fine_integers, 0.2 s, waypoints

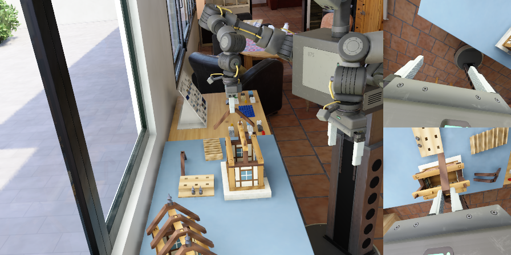R 415 -227 351, -1 -1 -100, -47 -88 1, 17. L 442 400 433, 0 0 -100, -26 -97 0, 110. Base. Camera 1201 1052 978, -38 -82 -42, -89 45 -10
41505,-22729,35060,30362,-7664,-48,1707,44189,40025,43300,31120,-4083,-30,11000,0,0,0

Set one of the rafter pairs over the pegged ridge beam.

41786,-18514,31775,30422,-7675,-15,20,44150,39992,43323,31115,-4085,-22,11000,-8,0,0
